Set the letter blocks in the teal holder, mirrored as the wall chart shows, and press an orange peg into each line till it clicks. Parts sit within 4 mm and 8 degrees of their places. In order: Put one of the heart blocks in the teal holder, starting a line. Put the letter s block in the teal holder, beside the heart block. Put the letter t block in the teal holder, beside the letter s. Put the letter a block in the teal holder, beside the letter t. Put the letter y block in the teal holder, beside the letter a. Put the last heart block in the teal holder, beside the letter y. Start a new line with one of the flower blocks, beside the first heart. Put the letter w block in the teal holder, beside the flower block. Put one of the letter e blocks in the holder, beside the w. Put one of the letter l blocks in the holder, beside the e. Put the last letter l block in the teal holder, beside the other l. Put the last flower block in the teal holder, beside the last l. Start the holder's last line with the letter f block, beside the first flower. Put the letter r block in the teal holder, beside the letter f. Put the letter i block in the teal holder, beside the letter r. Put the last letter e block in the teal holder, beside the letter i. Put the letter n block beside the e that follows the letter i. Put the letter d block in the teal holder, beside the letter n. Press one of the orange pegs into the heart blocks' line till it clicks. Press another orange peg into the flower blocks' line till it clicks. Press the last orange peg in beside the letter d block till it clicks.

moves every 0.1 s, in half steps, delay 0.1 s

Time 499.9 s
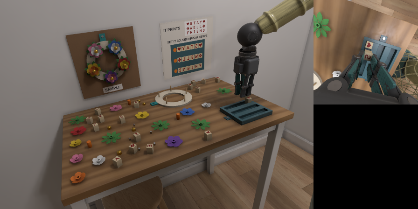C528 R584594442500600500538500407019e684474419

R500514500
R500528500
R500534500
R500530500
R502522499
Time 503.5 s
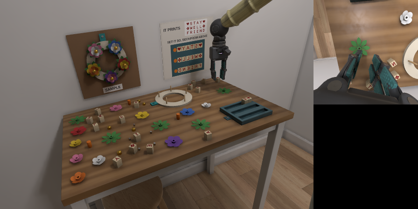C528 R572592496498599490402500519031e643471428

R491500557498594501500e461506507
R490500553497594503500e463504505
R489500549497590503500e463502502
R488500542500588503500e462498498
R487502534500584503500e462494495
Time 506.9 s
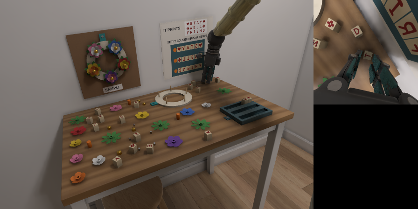C528 R564605518485598509549500587031e612473427

hold
R500500500
R499490498
R499474498
R500458497500496500500
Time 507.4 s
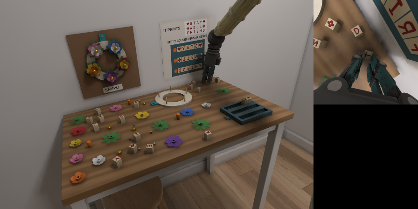C528 R564603517485598509549500587019e613471426

R502450496500490500500
R507454486500480500500
R512464474500468500500
R515474462498458501500
R518482453498450501500e564482496
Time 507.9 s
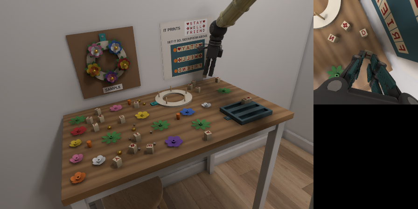C528 R566592514483598506531499595019e622464423

R519490451499444498500e567490499
R519494451499438498500
R516498450500434500500
R514498452498428501500
R513498450497422500500
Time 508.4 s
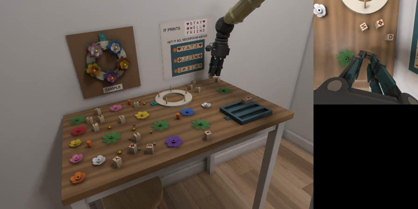C528 R571591500483598497475499597019e638463423

R511500451499418498500e553516508
R509500451500416500500
R506500448498412501500
R505498446500412500500e532514504
R502498443500408500500e529512504
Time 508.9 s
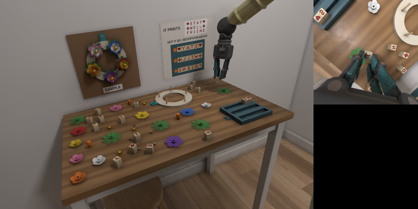C528 R574591485492599485410500543019e650467424

R501498442499408498500e523508502
R501498439499408498500e517506501
R501500436499408498500e517502499
R502498433500408500500e517498496
R502498433500410500500e516498494
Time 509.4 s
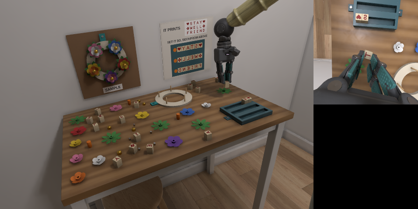C528 R575591469507599485409500459019e656468424

R503500435499414498500e516498494
R504500436499416498500e516498494
R504500439498420501500e519498495
R505502444498424501500e519498495
R506502448500426500500e519500495
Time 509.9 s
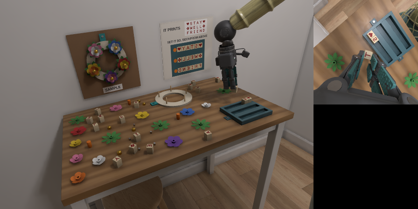C528 R576591454515599493457500410019e661467422

R505504454499432498500e517500496
R508504460499438498500e519502497
R507504465500444500500e519504497
R507506471500450500500e519504497
R505506478500458500500e514506498
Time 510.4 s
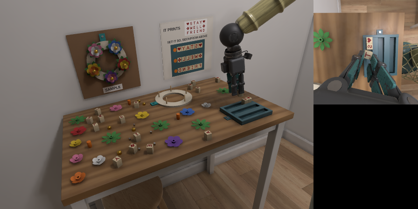C528 R578592443517598503516500401019e666467421

R504506486500466500500
R502506493500476500500
R500508497
R499506498
hold
